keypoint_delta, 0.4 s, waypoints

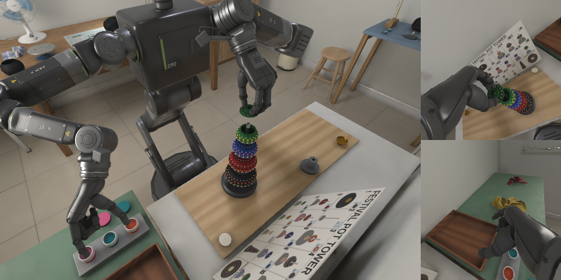R -244 518 185, 46 77 -44, -71 2 -71, 58, tips 15 -3 124, 15 97 125, 6 44 74, -10 41 66, -21 39 59. L 103 361 460, 0 100 1, -60 0 80, 22, tips 14 -26 125, 23 -62 125, 7 -63 125, -10 -43 56, -22 -42 51. Base. Camera 1515, 0 73 68, 100 1 0

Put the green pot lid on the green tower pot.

R500501500504498502497498496t500500500i500500500m500500500r500500500l500500500 L502524494508501491491501515t502490497i499505499m499506498r501501500l500500501 B500500500
